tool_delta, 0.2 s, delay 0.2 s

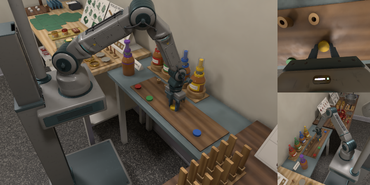R 177 794 891, 1 100 0, 55 0 -83, 38. Base. Camera 816, -1 61 79, 100 2 0

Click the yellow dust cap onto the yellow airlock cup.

R503499464500500500490 B500500500
